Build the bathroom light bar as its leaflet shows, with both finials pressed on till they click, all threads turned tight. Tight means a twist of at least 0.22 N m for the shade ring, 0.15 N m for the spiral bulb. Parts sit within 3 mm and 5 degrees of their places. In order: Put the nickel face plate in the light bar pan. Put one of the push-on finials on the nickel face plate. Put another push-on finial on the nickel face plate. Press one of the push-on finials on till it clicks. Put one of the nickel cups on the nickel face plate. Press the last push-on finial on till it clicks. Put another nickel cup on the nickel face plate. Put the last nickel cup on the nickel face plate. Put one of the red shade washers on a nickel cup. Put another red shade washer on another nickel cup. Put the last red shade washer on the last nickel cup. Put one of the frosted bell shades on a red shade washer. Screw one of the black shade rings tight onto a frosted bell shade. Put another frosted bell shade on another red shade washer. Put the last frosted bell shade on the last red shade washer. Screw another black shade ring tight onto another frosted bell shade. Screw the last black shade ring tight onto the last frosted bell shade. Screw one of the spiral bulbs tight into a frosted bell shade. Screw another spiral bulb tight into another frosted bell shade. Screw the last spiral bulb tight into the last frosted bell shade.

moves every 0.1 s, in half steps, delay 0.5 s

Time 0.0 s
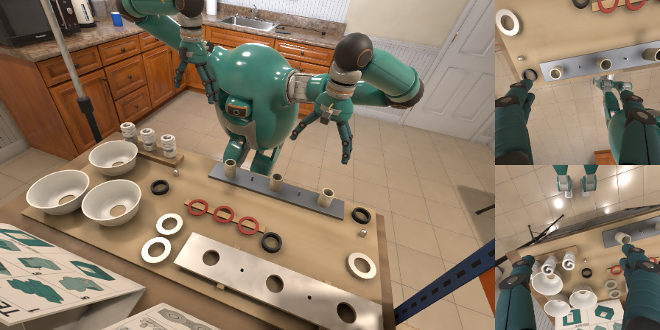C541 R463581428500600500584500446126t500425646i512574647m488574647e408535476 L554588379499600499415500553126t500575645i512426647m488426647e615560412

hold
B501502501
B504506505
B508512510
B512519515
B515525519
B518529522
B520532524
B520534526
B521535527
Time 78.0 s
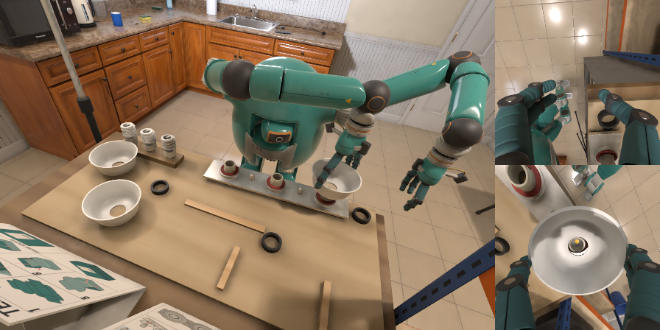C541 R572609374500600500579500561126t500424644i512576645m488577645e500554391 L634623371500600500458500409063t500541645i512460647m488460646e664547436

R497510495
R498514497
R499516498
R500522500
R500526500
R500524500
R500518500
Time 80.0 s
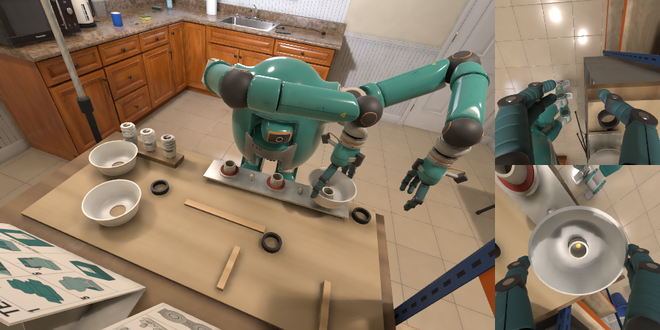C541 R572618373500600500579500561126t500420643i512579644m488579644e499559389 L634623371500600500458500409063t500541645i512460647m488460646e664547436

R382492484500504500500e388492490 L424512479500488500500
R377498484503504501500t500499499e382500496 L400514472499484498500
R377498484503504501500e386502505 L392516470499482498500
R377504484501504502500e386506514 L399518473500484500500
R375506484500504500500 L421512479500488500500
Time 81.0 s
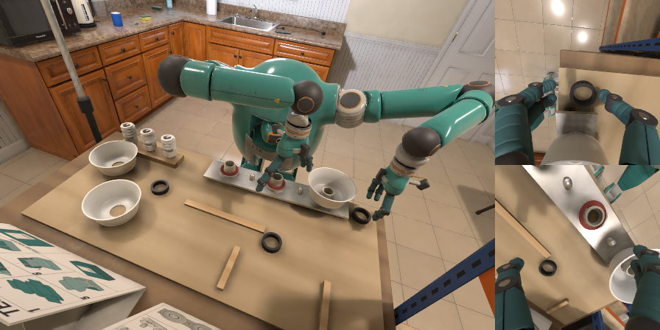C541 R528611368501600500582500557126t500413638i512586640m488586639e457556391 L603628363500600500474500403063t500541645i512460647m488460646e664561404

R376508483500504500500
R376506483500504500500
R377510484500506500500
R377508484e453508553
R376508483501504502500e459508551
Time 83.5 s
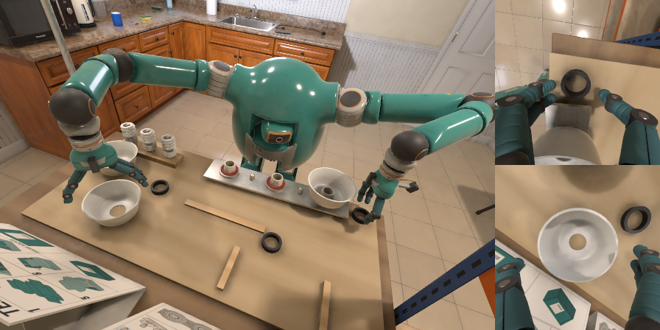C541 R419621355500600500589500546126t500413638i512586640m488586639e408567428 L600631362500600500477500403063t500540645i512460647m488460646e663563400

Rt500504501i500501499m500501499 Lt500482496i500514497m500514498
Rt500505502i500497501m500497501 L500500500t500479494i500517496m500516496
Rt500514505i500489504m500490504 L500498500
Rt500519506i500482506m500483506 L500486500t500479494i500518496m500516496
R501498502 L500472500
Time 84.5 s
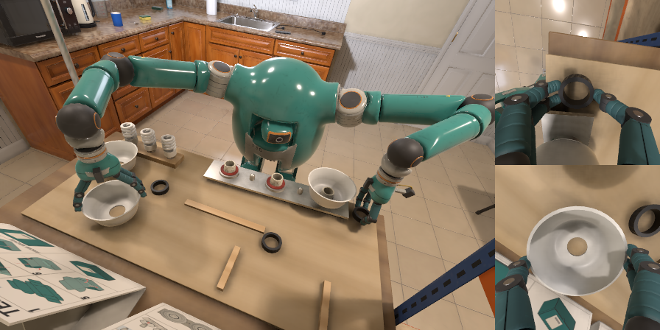C541 R419628355500600500589500546126t500423644i512576645m488575645e408570428 L600634362500600500477500403045t500531645i512469646m488469646e663564399

R611474530500498500500
R615474530500498500500
R613478534502498499500
R614478533e526482465
R613480531502498499500e531478459
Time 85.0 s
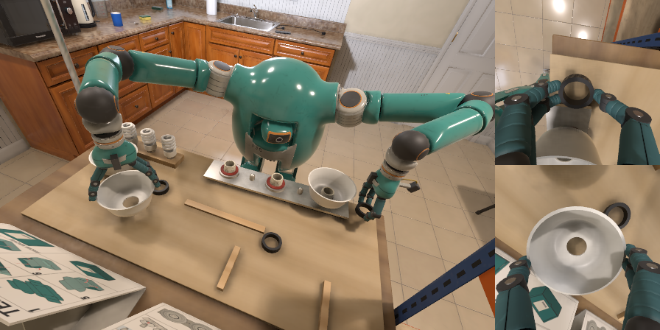C541 R432619358500600500589500546126t500422644i512574646m488574646e408565429 L600630362500600500477500403045t500531645i512469646m488469646e663563401

R615478530e539478452
R613480531502498499500e544482449
R613480531e552480447
R614484533500498500500e561476446
R614490533500496500500e569478448 Le498498501
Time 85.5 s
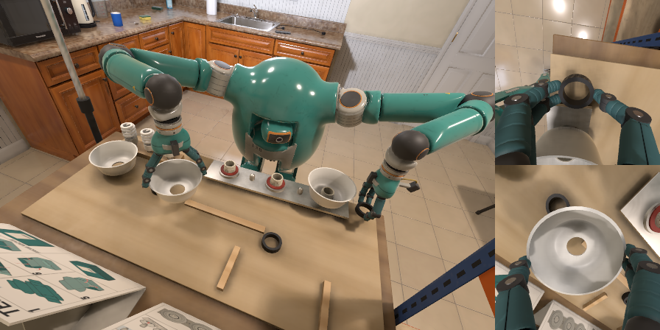C541 R463612367500600500588501548126t500422644i512574646m488574646e413562423 L600629362500600500477500403045t500531645i512469646m488469646e663562401

R616494532e578478447
R614498533e583484448
R613498531500498500500e588480455
R608498530
R597502527 L500502500
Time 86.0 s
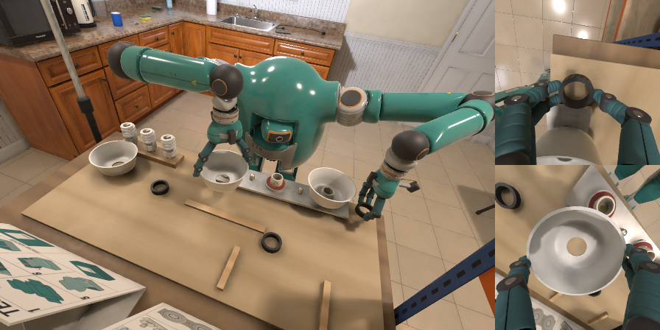C541 R495608375499600500587501549126t500422644i512574646m488574646e426556409 L600629362500600500477500403045t500531645i512469646m488469646e663562401

R571504520
R541506510499498498500
R518506503
R506502501
hold
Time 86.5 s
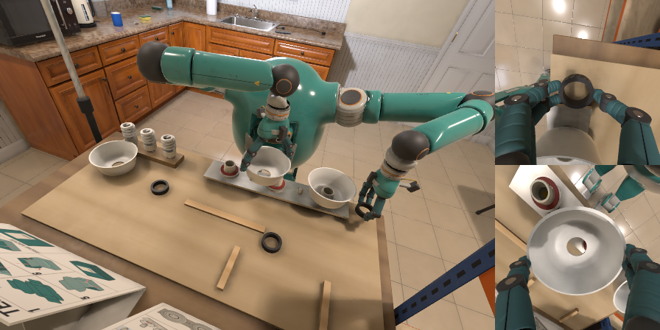C541 R525608383499600500586501551126t500422644i512574646m488574646e450550396 L600629362500600500477500403045t500531645i512469646m488469646e663562401

hold
hold
hold
hold
R501508502
R504516502
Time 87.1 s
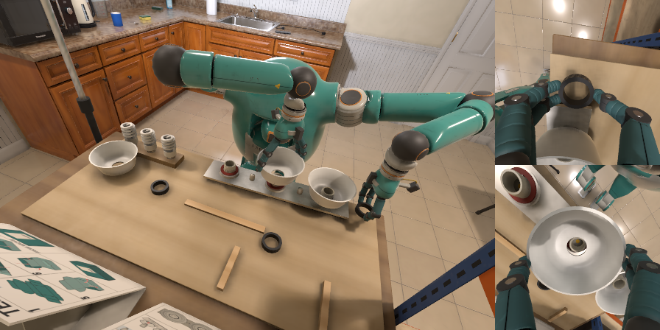C541 R534609385500600500586500552126t500422644i512574646m488574646e460550392 L600629362500600500477500403045t500531645i512469646m488469646e663562401

R503524501
R500526500
R498528501
R500524500e501506497
R501514502
hold
Rm500482505
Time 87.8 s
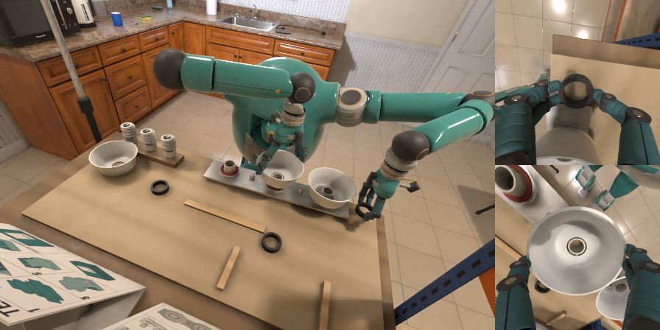C541 R534614385500600500586500552126t500422644i512574646m488574646e460553391 L600629362500600500477500403045t500531645i512469646m488469646e663562401

hold
R499500498t500520506i500485504m500487504
Rt500507503i500495502m500496502
R500498500t500499499i500501500m500501500 L500496500
R500498500t500498499i500502500m500501500 L500480500
Rt500497498i500502499m500502499 L500458500
Rt500496497i500503498m500503498 L498428501500496500500
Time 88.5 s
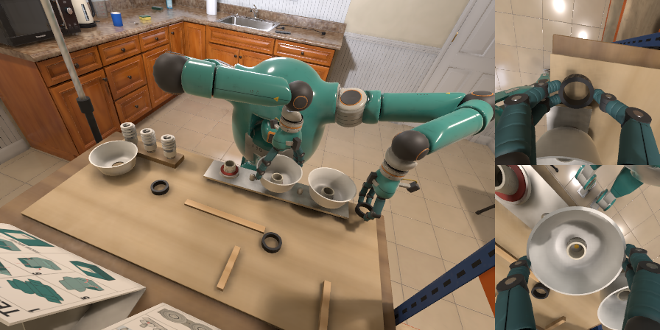C541 R534617386500600500586500552126t500422644i512574646m488574646e460554391 L600629362500600500477500403045t500531645i512469646m488469646e663562401

R500496500t500493495i500508495m500508495 L492408503499488498500
R498478501t500496497i500507496 L475412509499464498500
R489460502t500500501i500502499m500503499 L458428516499438498500
R451464504500504500500t500498499i500503498m500503498 L447458521501422497500
R412478510500508500500 L439484524500414500500
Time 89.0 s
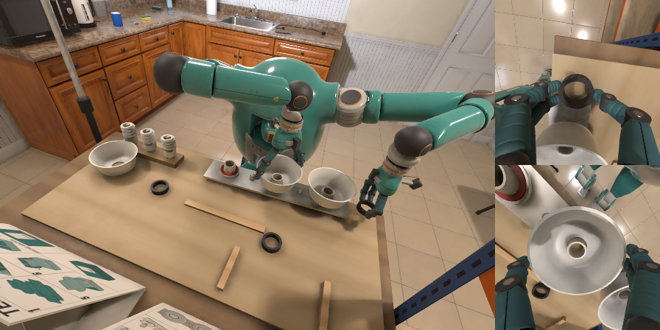C541 R534617385500600500586500552126t500420643i512577645m488577645e460554391 L600625362500600500477500403045t500531645i512469646m488469646e663561401

R387490511502510499500m500502498e394498549 L437498523500410500500
R379494514502510499500 L439500524499410498500
R376496516501510502500 L442502524499410498500
R377496515501510502500 L444508523500416500500
R377496515500510500500e402510596 L461534517500440500500
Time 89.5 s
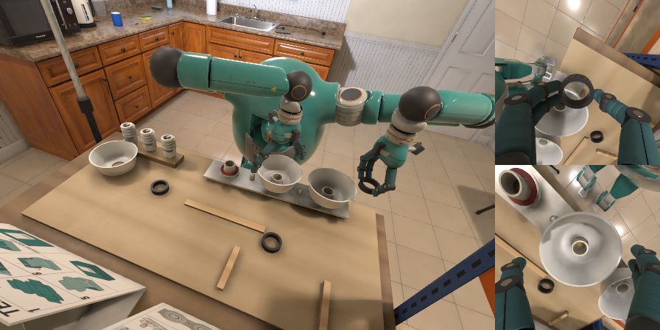C541 R530611386500600500586500551126t500415640i512584641m488584641e456551393 L592605365500600499519499402045t500531645i512469646m488469646e659562393

R376498513500510500500e414508605 L479558508500468500500
R379498514501512502500 L493558504501486502500
R379496514501510502500 L498542501
R376496513500510500500 L500522500
R378496512500510500500 L500508500
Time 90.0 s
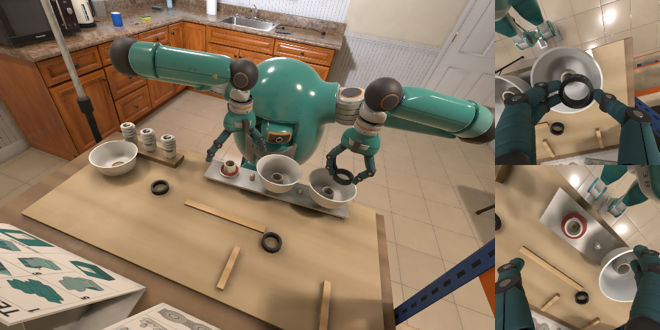C541 R497609390500600500591500542126t500413638i512586639m488586639e426553411 L576606372500600500584500446045t500531645i512469646m488469646e647564378

R376496513499512503500
R378496512499512503500
R380498511500510500500
R376500513500510500500
R379508514501510502500
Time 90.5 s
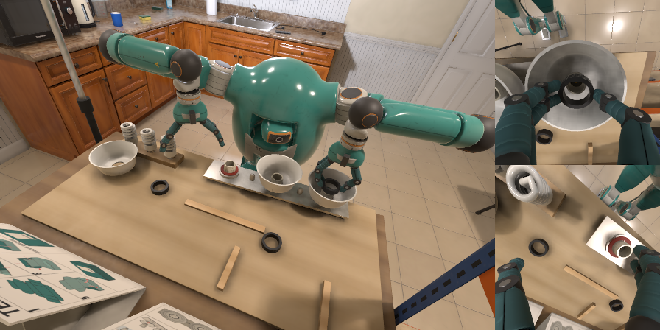C541 R464608394501600500594499533126t500413638i512586639m488586639e406557441 L573617373500600500592500460045t500531645i512469646m488469646e646568376

R383518512499510503500
R393536510498508501500
R408550510500508500500
R433544506499506503500
R457530503499504503500
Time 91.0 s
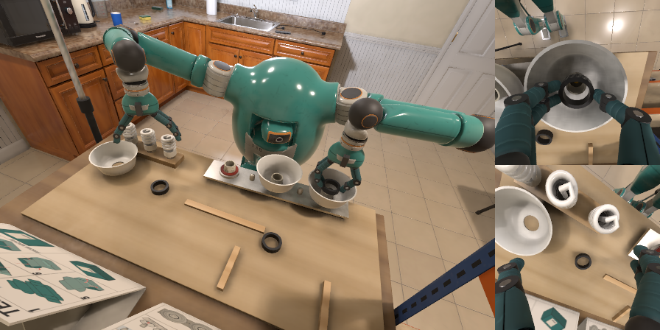C541 R426608398501600500597499522126t500413638i512586639m488586639e402560469 L573618373500600500591500460045t500531645i512469646m488469646e647568376

R479514501
hold
R500500500
hold
hold
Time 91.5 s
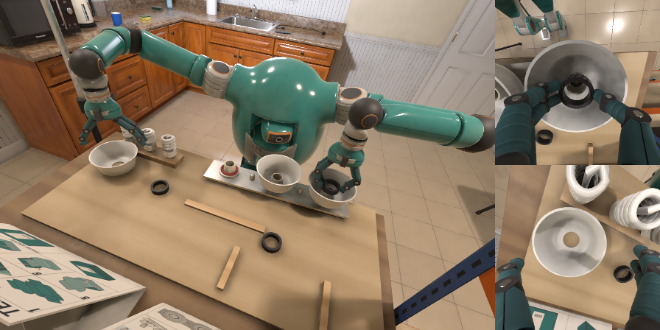C541 R402618401500600500599500516126t500413638i512586639m488586639e402560476 L573618373500600500591500460045t500531645i512469646m488469646e647568376

R502518499
R502534499
R500540500
R500536500t500505503i500495503m500496502
R500524500t500513507i500487507m500488507
hold
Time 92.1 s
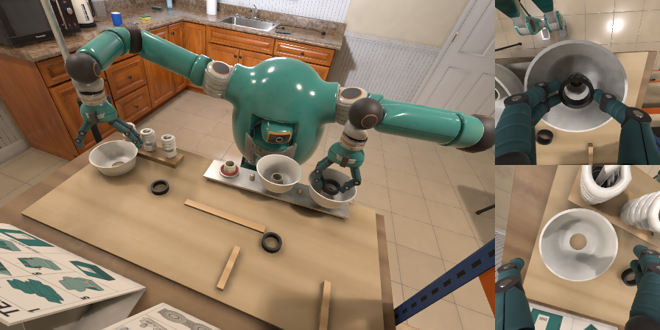C541 R400619401500600500599500515126t500413638i512586639m488586639e402560476 L573618373500600500591500460045t500531645i512469646m488469646e647568376

Rt500510504i500489504m500490505
Rt500502500i500501499m500502499
Rt500503501i500497501m500497501
Rt500512504i500490504m500490503
Rt500518506i500483506m500484505
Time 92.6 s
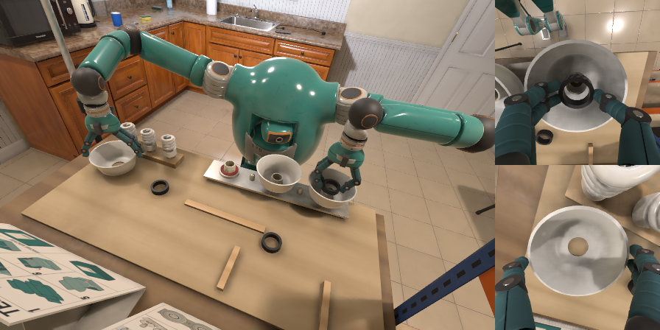C541 R400628401500600500599500515126t500421643i512579643m488579643e402561475 L573618373500600500591500460045t500531645i512469646m488469646e646568376

R500496500t500518506
R500480500t500527507i500476506m500478506
R500454500t500526507i500478506m500479506
R500420500t500525507
R500394500i500480505m500481505
R504382500t500525507
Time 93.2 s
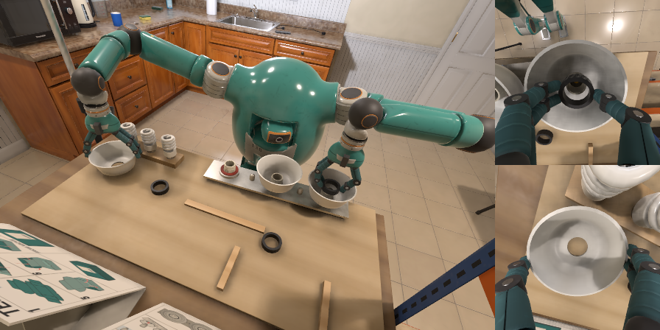C541 R401627401500600500599500515126t500423644i512576645m488576645e402561475 L573618373500600500591500460045t500531645i512469646m488469646e646568376

R516390499500498500500m500482505
R558428499500494500500i500481505
R601470496503490501500
R620494496503488501500
R623498494500488500500e501492464
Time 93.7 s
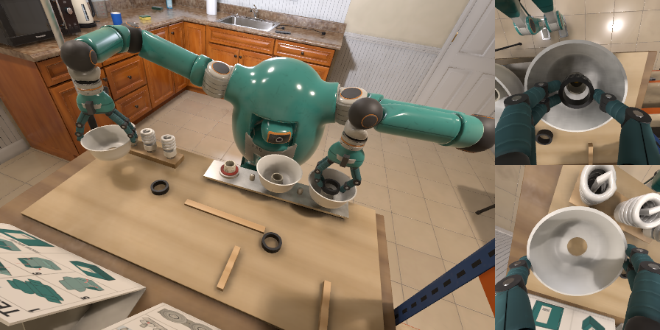C541 R401609401500600500599500515126t500423644i512575645m488574645e403560476 L573618373500600500591500460045t500531645i512469646m488469646e646568376

R622500495499488498500
R627498496501486497500
R626502497502488499500t500524507i500482505m500484505
R623502494502488499500
R622510495502488499500e520484410
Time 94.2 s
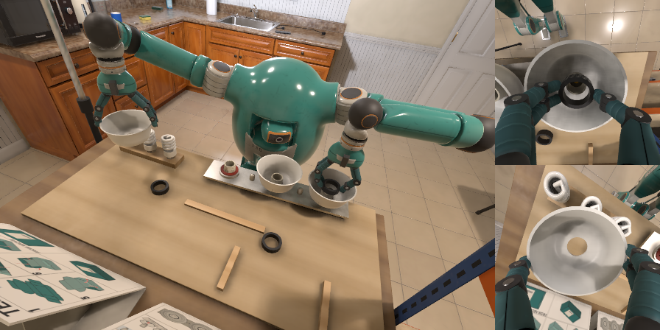C541 R425596400499600500597501523126t500423644i512574645m488574645e402558467 L573618373500600500591500460045t500531645i512469646m488469646e646568376

R619520495499488498500e530482408
R619528495499488498500e539486400
R616534497502488499500t500526507i500481505m500482505e546492396
R610534495502488499500e557490399
R598534495499490498500
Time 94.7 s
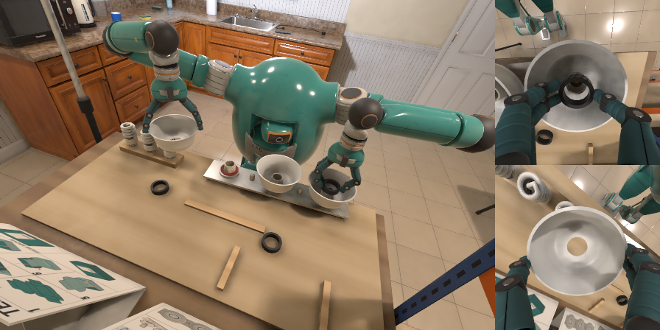C541 R456596399499600500594501534126t500423644i512575645m488575645e404556451 L573618373500600500591500460045t500531645i512469646m488469646e646568376

R572528498499494498500
R542522500501496497500
R518512498
hold
R500500500
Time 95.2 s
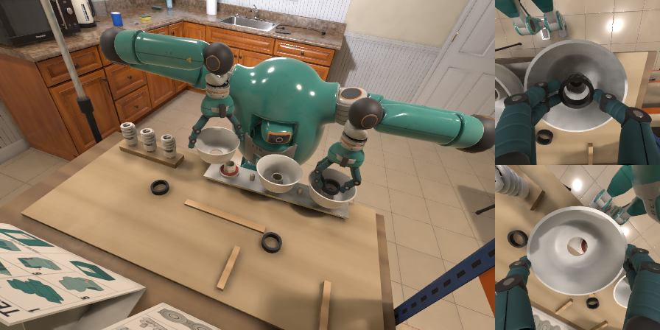C541 R487605397499600500590501544126t500423644i512575645m488575645e416552424 L573618373500600500591500460045t500531645i512469646m488469646e646568376

hold
hold
hold
hold
R502508499
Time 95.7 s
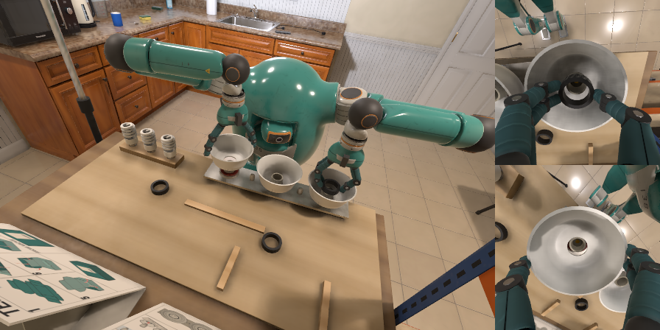C541 R495609397500600500589500546126t500423644i512575645m488575645e423553414 L573618373500600500591500460045t500531645i512469646m488469646e646568376

R502518499
R500524500
R500526500
R500528500
R500524500
R500514500
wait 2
